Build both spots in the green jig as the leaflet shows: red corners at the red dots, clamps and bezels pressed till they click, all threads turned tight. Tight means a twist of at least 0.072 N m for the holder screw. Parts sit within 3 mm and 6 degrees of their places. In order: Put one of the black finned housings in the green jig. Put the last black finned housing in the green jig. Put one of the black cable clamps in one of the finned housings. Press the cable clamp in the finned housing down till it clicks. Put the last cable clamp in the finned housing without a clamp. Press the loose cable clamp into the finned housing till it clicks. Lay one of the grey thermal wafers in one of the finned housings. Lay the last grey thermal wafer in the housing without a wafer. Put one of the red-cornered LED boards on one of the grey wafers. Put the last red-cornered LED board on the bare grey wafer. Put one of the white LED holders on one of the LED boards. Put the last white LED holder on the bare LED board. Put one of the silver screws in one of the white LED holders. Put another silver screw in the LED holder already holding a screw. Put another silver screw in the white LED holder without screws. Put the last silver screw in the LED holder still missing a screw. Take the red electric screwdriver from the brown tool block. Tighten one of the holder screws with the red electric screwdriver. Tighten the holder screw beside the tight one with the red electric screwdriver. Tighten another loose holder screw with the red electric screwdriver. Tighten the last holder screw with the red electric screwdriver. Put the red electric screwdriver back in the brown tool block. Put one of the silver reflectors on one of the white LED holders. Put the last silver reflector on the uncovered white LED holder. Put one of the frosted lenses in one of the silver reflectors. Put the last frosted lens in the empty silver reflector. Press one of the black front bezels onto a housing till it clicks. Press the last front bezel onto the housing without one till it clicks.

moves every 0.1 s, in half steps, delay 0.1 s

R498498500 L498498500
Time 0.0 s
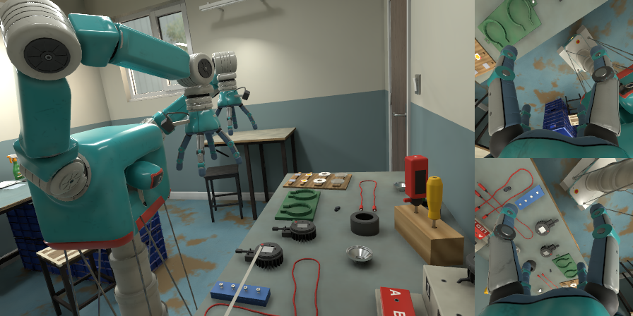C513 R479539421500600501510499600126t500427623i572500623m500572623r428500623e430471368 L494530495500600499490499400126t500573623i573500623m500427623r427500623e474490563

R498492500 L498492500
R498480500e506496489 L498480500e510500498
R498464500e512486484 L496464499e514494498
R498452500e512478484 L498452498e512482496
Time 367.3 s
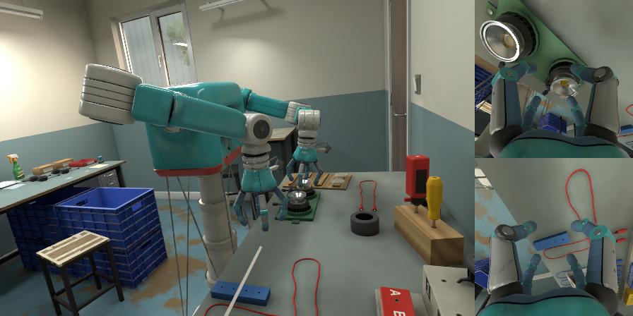C513 R507574411500600500506500400071t500458623i542500623m500542623r458500623e445494383 L554583503487599506592514462070t500542623i542500623m500458623r458500623e564532572

L575498600499470496500
L575502600500470494500
L577506600500470494500
L577510602498470494500
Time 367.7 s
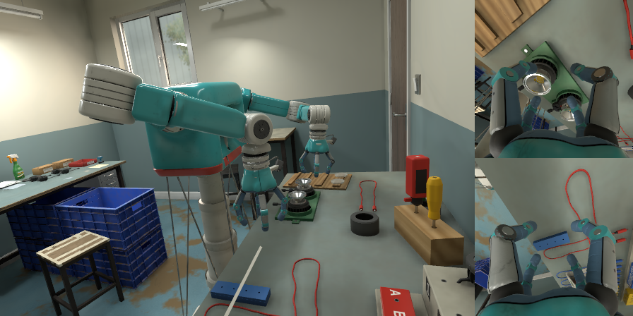C513 R507574411500600500506500400071t500458623i542500623m500542623r458500623e445494383 L571584525490600502598510484070t500542623i542500623m500458623r458500623e567532595

L577512600498470494500
L574514599500472494500
L576518598500470494500
L576522598502470493500
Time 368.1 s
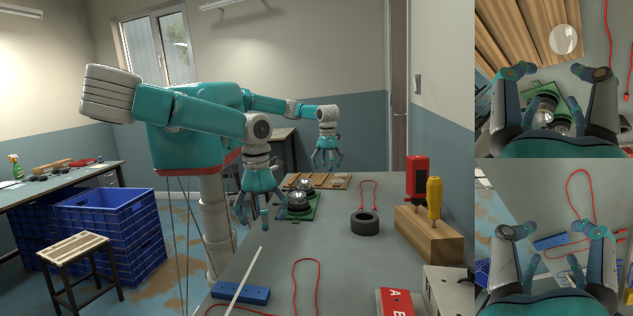C513 R507574411500600500506500400071t500458623i542500623m500542623r458500623e445494383 L586587543494600500600506503070t500542623i542500623m500458623r458500623e565531610

L574526597502472493500
L567530588500474494500
L557534577500478494500
L539532551501486496500
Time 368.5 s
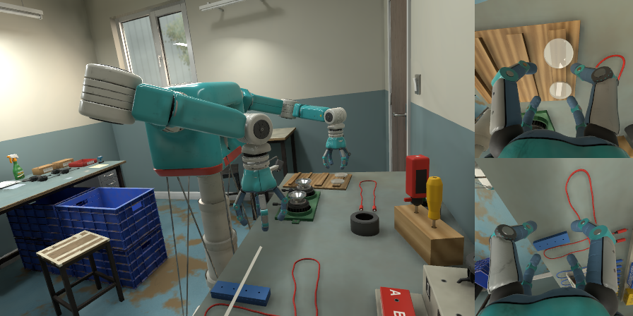C513 R507574411500600500506500400071t500458623i542500623m500542623r458500623e445494383 L601593564499600499597502524070t500542623i542500623m500458623r458500623e562531622

L518528526501492498500
L507514508
L501504502
hold
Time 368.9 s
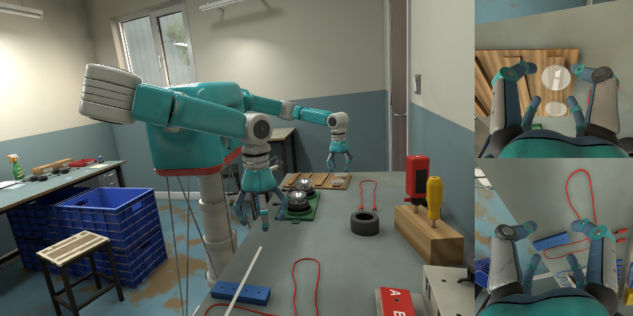C513 R507574411500600500506500400071t500458623i542500623m500542623r458500623e445494383 L606598569500600500596500529070t500542623i542500623m500458623r458500623e560532624

hold
hold
hold
L499510496
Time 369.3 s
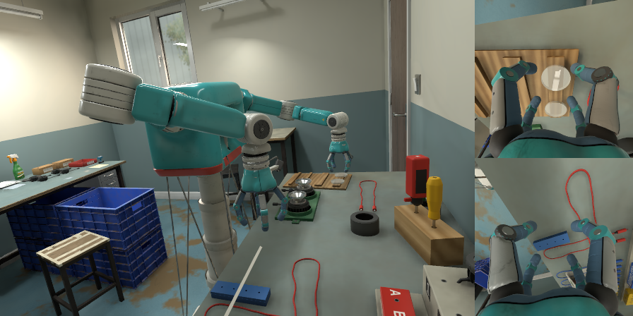C513 R507574411500600500506500400071t500458623i542500623m500542623r458500623e445494383 L606598569500600500596500529070t500542623i542500623m500458623r458500623e560532624

L498526492
L498532494
L499526498
L500514500
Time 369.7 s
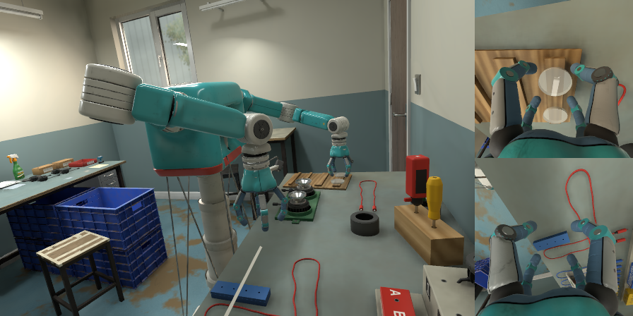C513 R507574411500600500506500400071t500458623i542500623m500542623r458500623e445494383 L606605568500600500596500529070t500542623i542500623m500458623r458500623e560536622

L498504501
hold
Lt500496500i496500500m500504500r504500500
Lt500488500i488500500m500512500r512500500
hold
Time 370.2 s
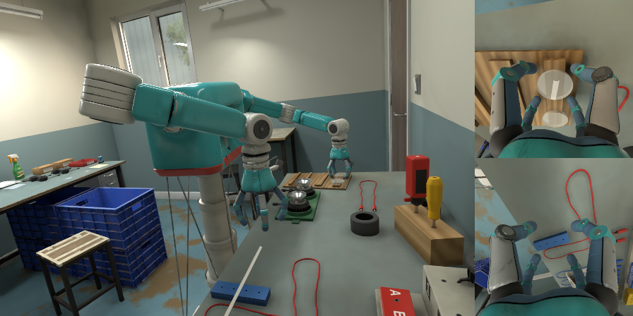C513 R507574411500600500506500400071t500458623i542500623m500542623r458500623e445494383 L606606568500600500596500529069t500541623i541500623m500459623r458500623e560536622

Lt500498500i497500500m500503500r504500500
Lt500496499i493500498m500507498r507500498
Lm500507498
Lt500495499i493500498m500508498r507500498
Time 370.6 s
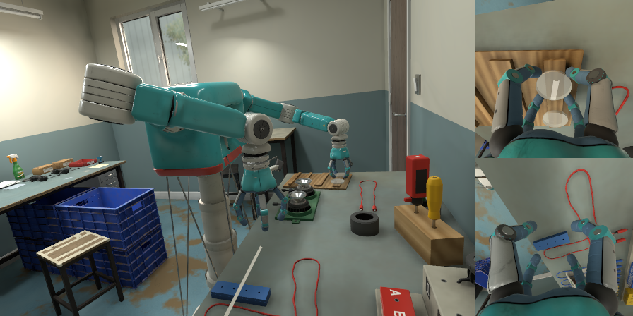C513 R507574411500600500506500400071t500458623i542500623m500542623r458500623e445494383 L605606568500600500596500529053t500533623i533500623m500467623r467500623e560536622

hold
Li494500499
Lm500506499
hold
L498494501
L495482497
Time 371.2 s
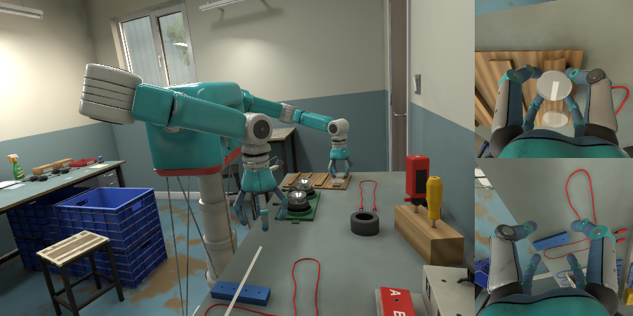C513 R507574411500600500506500400071t500458623i542500623m500542623r458500623e445494383 L606606568500600500596500529051t500532623i532500623m500468623r468500623e560536622

L489468493500504500500
L470456476500514500500
L447450458500522500500
L428448443500530500500
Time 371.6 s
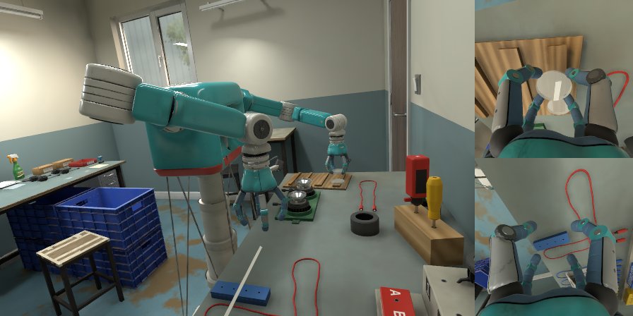C513 R507574411500600500506500400071t500458623i542500623m500542623r458500623e445494383 L601599564500600500597500522051t500532623i532500623m500468623r468500623e560534623

L417450435500536500500
L411452429500538500500
L409458428501538502500
L409462428499540503500
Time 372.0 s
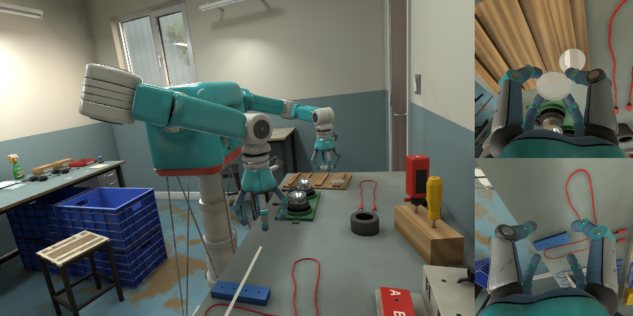C513 R507574411500600500506500400071t500458623i542500623m500542623r458500623e445494383 L583589549501600500600499496051t500532623i532500623m500468623r468500623e562531620

L409464428498540501500
L406468426500540500500
L406472426501540502500
L414480432501538502500
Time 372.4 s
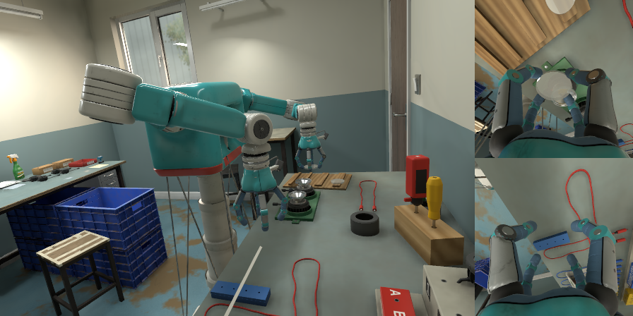C513 R507574411500600500506500400071t500458623i542500623m500542623r458500623e445494383 L563582533500600500594500466051t500532623i532500623m500468623r468500623e566531608

L425490441500532500500
L447502458498522501500
L468512476498514501500
L486508490
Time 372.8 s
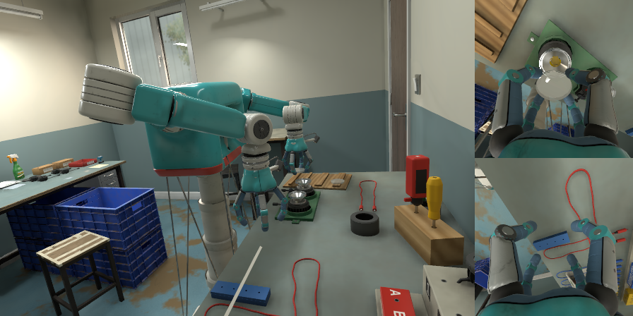C513 R507574411500600500506500400071t500458623i542500623m500542623r458500623e445494383 L549581522500600500585500447051t500532623i532500623m500468623r468500623e567533593

L495502497
hold
hold
hold
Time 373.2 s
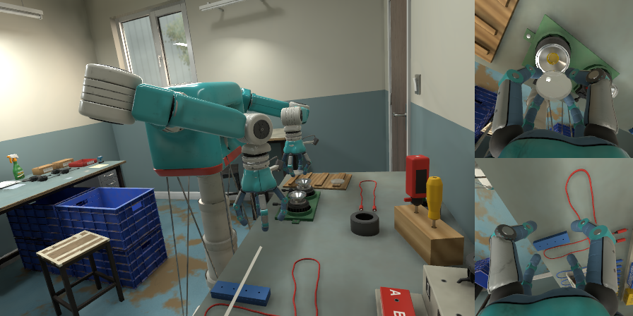C513 R507574411500600500506500400071t500458623i542500623m500542623r458500623e445494383 L548582521500600499584500446051t500532623i532500623m500468623r468500623e566534591

L514510506
L528522508
L530526510502500501500
L523524507
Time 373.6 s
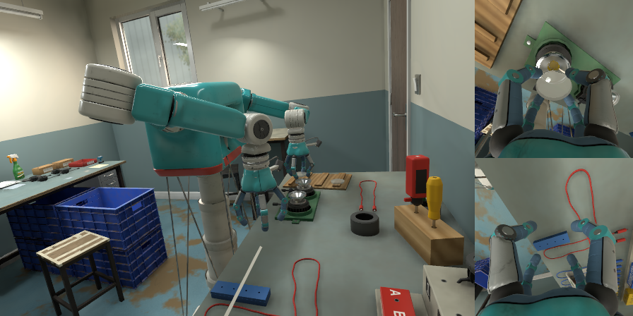C513 R507574411500600500506500400071t500458623i542500623m500542623r458500623e445494383 L553586523499600500584501446051t500532623i532500623m500468623r468500623e566535594

L511520503
L502516501
L498508501
hold
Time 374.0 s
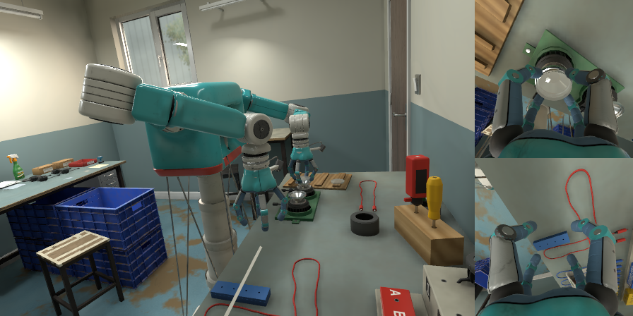C513 R507574411500600500506500400071t500458623i542500623m500542623r458500623e445494383 L555590523499600501584501446051t500532623i532500623m500468623r468500623e565536594

hold
L498498501t500497499i495500499m500505499r505500499
Lt500499500i498500500m500502500r502500500
Lt500501500i501500500m500499500r499500500
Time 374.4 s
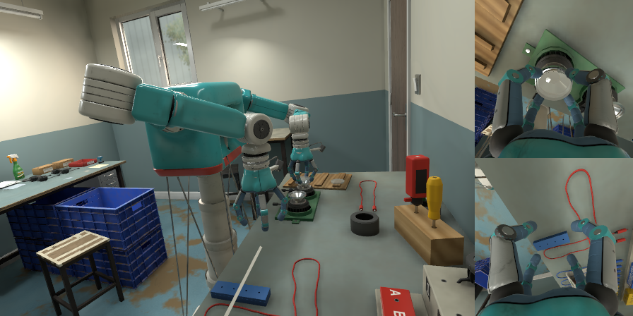C513 R507574411500600500506500400071t500458623i542500623m500542623r458500623e445494383 L555590523499600501584501446051t500532623i532500623m500468623r468500623e565536594

Lt500502500i502500500m500498500r498500500
Lt500504500i504500500m500497500r497500500
Lt500505500i504500500m500496500r496500500
Li504500500m500496500
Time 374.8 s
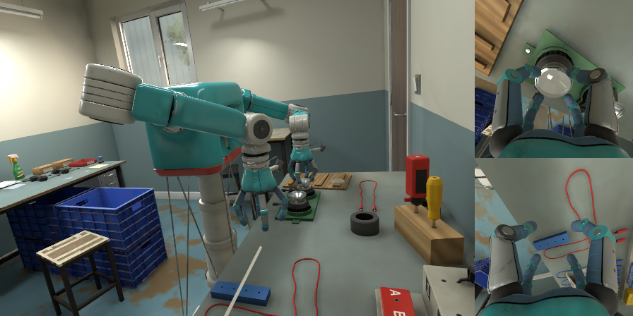C513 R507574411500600500506500400071t500458623i542500623m500542623r458500623e445494383 L555590523499600501584501446057t500536623i535500623m500465623r465500623e565536594

Lr497500500
Li502500500m500498500
hold
Lt500501500r499500500
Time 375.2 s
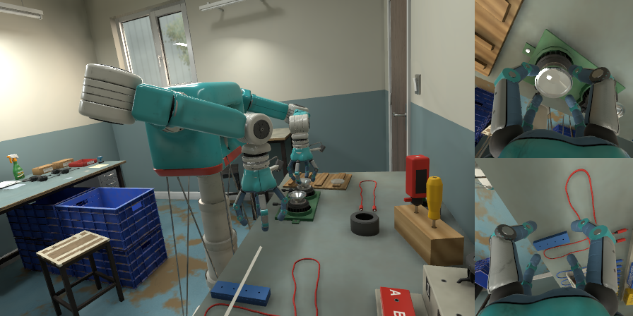C513 R507574411500600500506500400071t500458623i542500623m500542623r458500623e445494383 L555590523499600501584501446062t500538623i538500623m500462623r462500623e565536594

hold
Lm500499500
L500496500
L502482501500498500500
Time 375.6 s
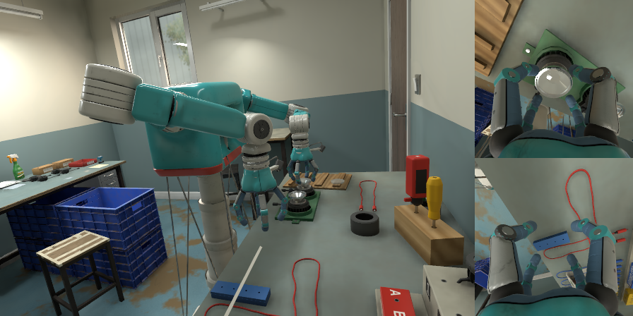C513 R507574411500600500506500400071t500458623i542500623m500542623r458500623e445494383 L555590523499600501584501446063t500539623i538500623m500462623r462500623e565536594

L508466506500494500500t500503500i504500500m500497500r496500500
L529464520500480500500
L555472535499466498500
L580490551500452500500
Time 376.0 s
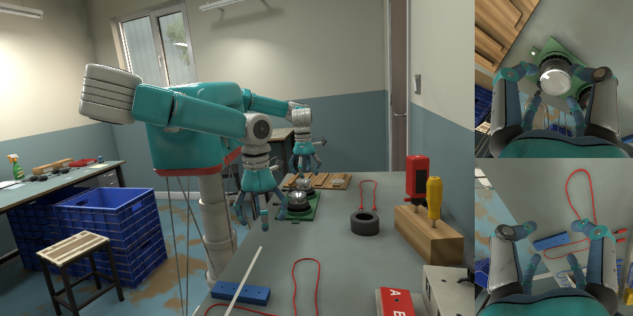C513 R507574411500600500506500400071t500458623i542500623m500542623r458500623e445494383 L561584527500600500591500459068t500541623i541500623m500459623r459500623e567533599

L595508559500440500500
L601524563500436500500
L599534562499438498500
L590542556501446498500
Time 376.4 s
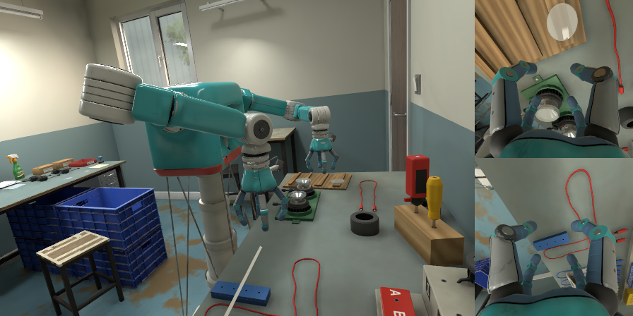C513 R507574411500600500506500400071t500458623i542500623m500542623r458500623e445494383 L580588539499600500600501497069t500541623i542500623m500459623r458500623e565532608

L575544546501454498500
L549538531499468498500
L527530519499482498500
L511516507500492500500
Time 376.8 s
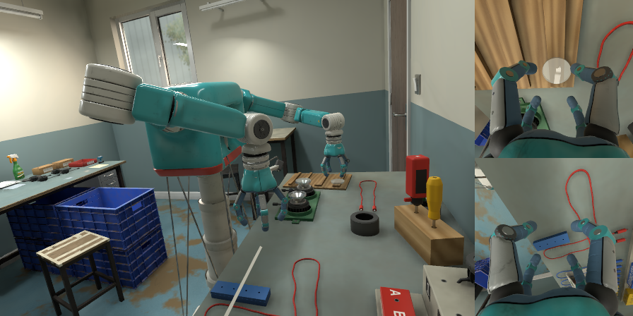C513 R507574411500600500506500400071t500458623i542500623m500542623r458500623e445494383 L595598548500600500596500528069t500541623i542500623m500459623r458500623e563536613

hold
hold
hold
hold
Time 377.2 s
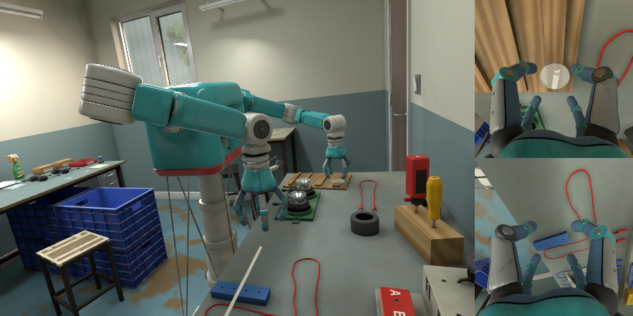C513 R507574411500600500506500400071t500458623i542500623m500542623r458500623e445494383 L595598548500600500596500529069t500541623i542500623m500459623r458500623e563536612

L498512501
L500526500
L500532500
L500528500
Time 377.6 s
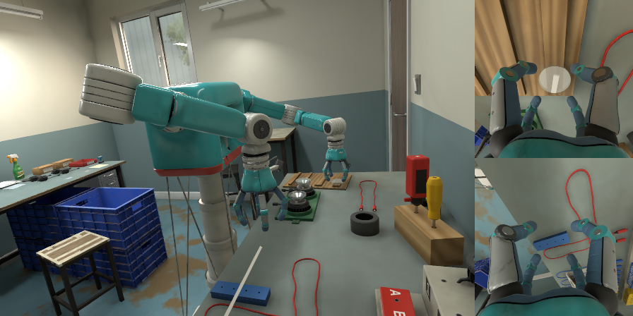C513 R507574411500600500506500400071t500458623i542500623m500542623r458500623e445494383 L595603548500600500596500529069t500541623i542500623m500459623r458500623e562538611

L498516501
hold
hold
Lt500496500i496500500m500504500r504500500
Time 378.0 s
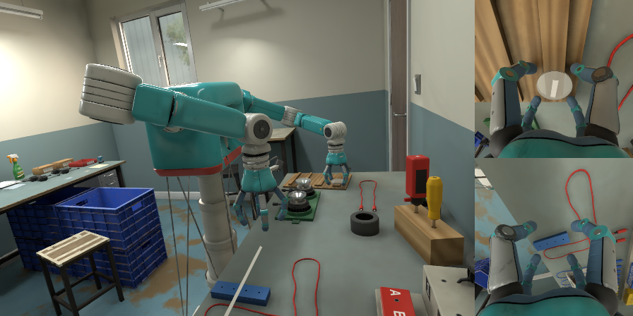C513 R507574411500600500506500400071t500458623i542500623m500542623r458500623e445494383 L595605548500600500596500529069t500541623i542500623m500459623r458500623e562539611

Lt500488500i488500500m500512500r512500500
hold
Lt500498500i497500500m500503500r503500500
Lt500497499i493500498m500507498r507500498
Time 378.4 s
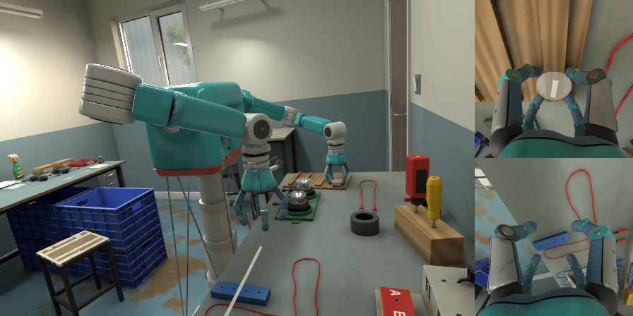C513 R507574411500600500506500400071t500458623i542500623m500542623r458500623e445494383 L595605548500600500596500529052t500532623i533500623m500467623r467500623e562539611

Lt500496499i494500499r506500499
Li493500499m500508499r507500499
hold
Lt500496499
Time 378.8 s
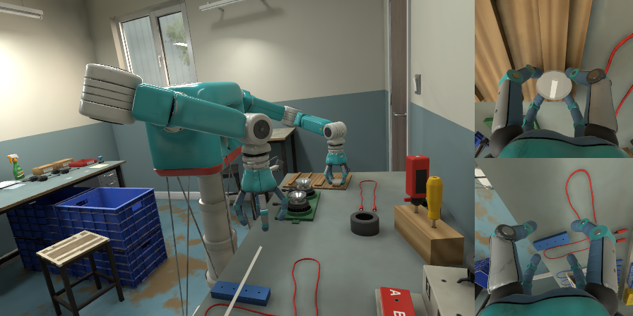C513 R507574411500600500506500400071t500458623i542500623m500542623r458500623e445494383 L595605548500600500596500529051t500532623i532500623m500468623r468500623e562539611

hold
Lm500506498
L498494501
L498480499
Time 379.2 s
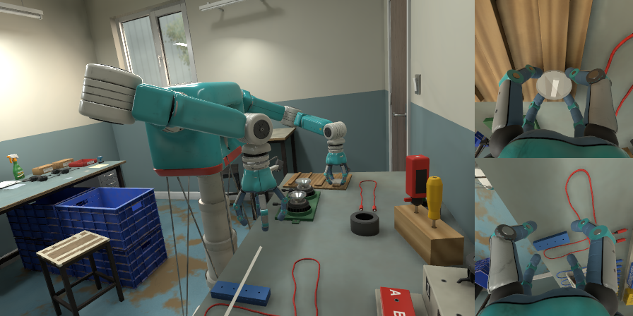C513 R507574411500600500506500400071t500458623i542500623m500542623r458500623e445494383 L595605548500600500596500529050t500532623i532500623m500468623r468500623e562539611

L494462494499502498500
L477444480499508498500
L459432462500516500500
L441434443501522502500
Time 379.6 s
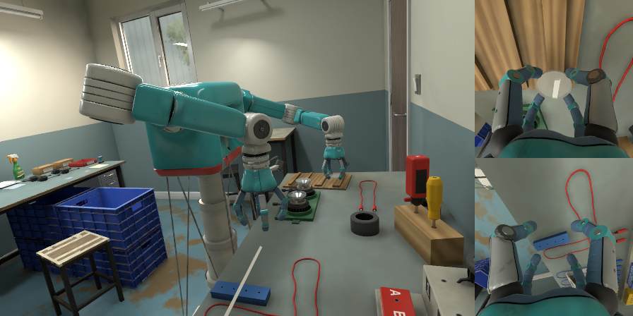C513 R507574411500600500506500400071t500458623i542500623m500542623r458500623e445494383 L591595543501600499597499523050t500532623i532500623m500468623r468500623e564535611

L426442429501526502500
L420452422500528500500
L419458420500530500500
L415466420500530500500
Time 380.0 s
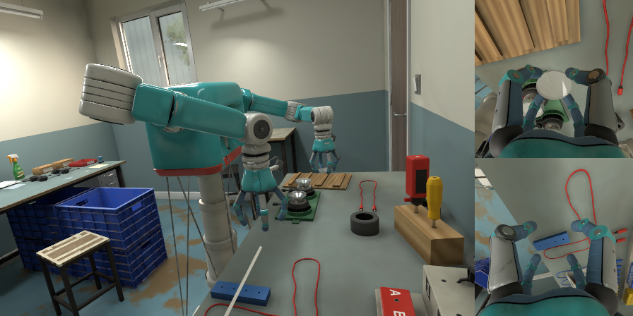C513 R507574411500600500506500400071t500458623i542500623m500542623r458500623e445494383 L576585529500600500600500506050t500532623i532500623m500468623r468500623e566533603

L414472418500530500500
L413476416500532500500
L413482416500532500500
L416488417500530500500
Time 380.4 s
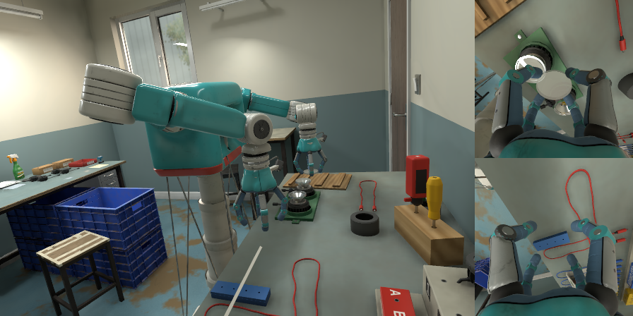C513 R507574411500600500506500400071t500458623i542500623m500542623r458500623e445494383 L556580508500600500598500479050t500532623i532500623m500468623r468500623e566532580

L416492419500530500500
L420500424500528500500
L432508435498524501500
L455516455498518501500
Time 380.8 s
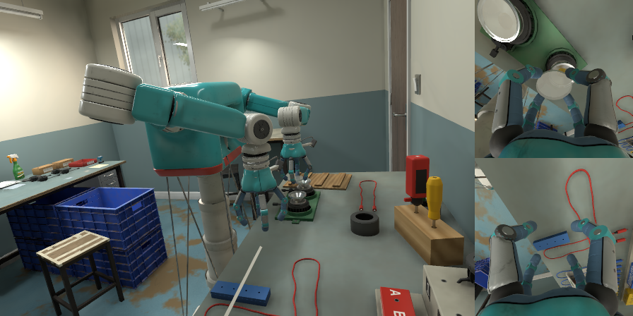C513 R507574411500600500506500400071t500458623i542500623m500542623r458500623e445494383 L539580492500600500591500459050t500532623i532500623m500468623r468500623e560532561

L474518477500510500500
L489512491
hold
L498498501498500501500
